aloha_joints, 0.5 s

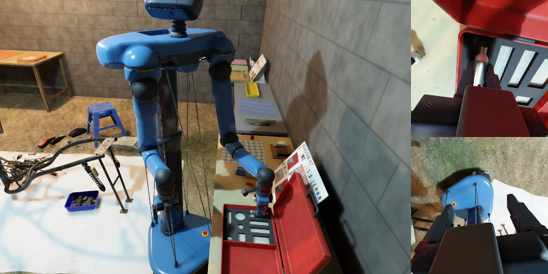R joints 18 -20 127 0 -107 2, 298 -285 94, 0 0 -100, -34 -94 0, 94. L joints -16 16 79 0 -95 59, 520 94 46, 0 0 -100, 69 -72 0, 21. Torso joints 801. Base. Camera 982 -692 980, -64 58 -51, 66 75 2
[-0.271, 0.286, 1.377, -0.002, -1.665, 1.033, 0.22, 0.308, -0.344, 2.209, 0.000, -1.860, 0.040, 1.00, 0.801, 0.000, 0.000, 0.000]

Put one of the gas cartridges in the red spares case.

[-0.277, 0.273, 1.372, -0.011, -1.633, 1.038, 0.11, 0.308, -0.344, 2.209, 0.001, -1.860, 0.040, 1.00, 0.801, 0.000, 0.000, 0.000]
